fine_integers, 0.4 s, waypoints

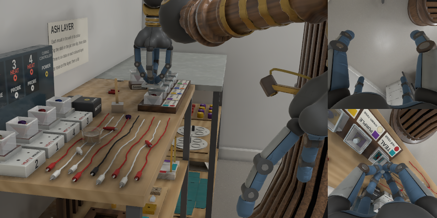R 473 -157 115, 0 0 -100, 14 99 0, 9, tips 0 -14 179, 14 0 179, 0 15 178, -14 0 179. L 195 755 138, 0 0 -100, 0 -100 0, 195, tips 0 110 179, 110 0 179, 0 -110 179, -110 0 179. Camera 408 1224 399, 2 -96 -27, -100 -2 3
47268,-15678,11514,2264,31317,62,885,0,-1358,17861,1438,7,17856,22,1487,17845,-1386,-24,17878,19533,75463,13836,31411,-7,-22,19540,0,10971,17885,10980,1,17880,-1,-10981,17880,-10983,1,17879

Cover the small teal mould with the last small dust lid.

47112,-17706,11314,2284,31348,-17,0,0,-612,17445,217,13,17242,20,264,17237,-167,-20,17171,19616,75492,13827,31418,-15,-31,19540,0,10970,17885,10980,1,17880,-1,-10982,17880,-10984,1,17878
